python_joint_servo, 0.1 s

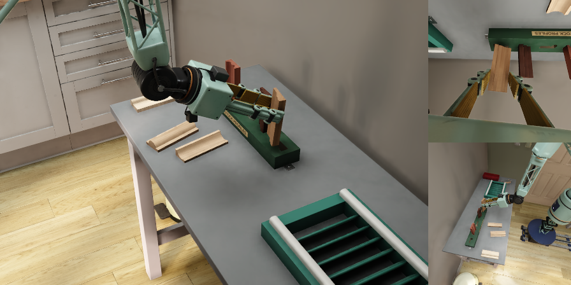R joints -23 53 120 29 -54 1, 918 243 174, 87 -5 -50, 10 99 8, 55. Torso joints 221. Camera 268 -766 968, 35 72 -60, 89 -45 -2
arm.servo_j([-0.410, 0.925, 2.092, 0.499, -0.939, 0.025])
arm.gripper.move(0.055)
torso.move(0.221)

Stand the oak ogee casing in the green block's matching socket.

arm.servo_j([-0.387, 0.947, 2.078, 0.427, -0.975, -0.040])
arm.gripper.move(0.044)
